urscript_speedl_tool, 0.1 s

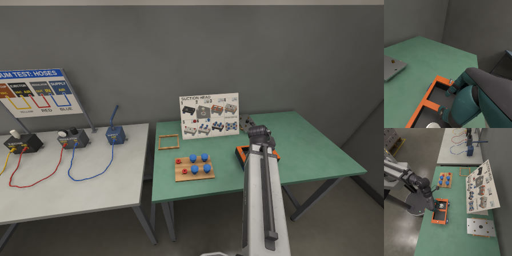R 388 628 609, -6 92 39, 100 3 10, 9, tips 15 28 122, 15 67 123, 7 36 87, -9 31 78, -18 32 70. Base. Camera 1612, 0 63 77, 100 0 0

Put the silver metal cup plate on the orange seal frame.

speedl(in_tool([0.001, -0.016, -0.004, 0.00, 0.00, 0.00]), a=5)
rq_move(231)
set_thumb([0.000, 0.000, 0.000])
set_index([0.000, 0.000, 0.000])
set_middle([0.000, 0.000, 0.000])
set_ring([0.000, 0.000, 0.000])
set_little([0.000, 0.000, 0.000])
set_base([0.001, -0.037, 0.00])
